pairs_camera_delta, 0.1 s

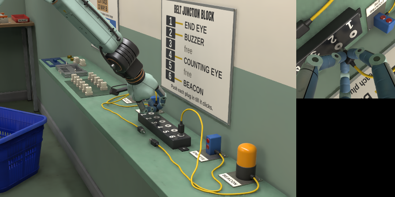R 21 26 1395, 37 59 72, 46 -79 41, 6, tips 0 -7 144, 12 5 146, -12 5 146. Base. Camera 509, 0 -95 -30

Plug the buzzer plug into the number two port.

position x=+0 y=+7 z=+2 grip=+5 thumb thumb_x=+0 thumb_y=+5 thumb_z=-2 index index_x=-32 index_y=-8 index_z=-23 middle middle_x=+31 middle_y=-9 middle_z=-22 | base forward=+0 left=+0 turn_left=+0.0
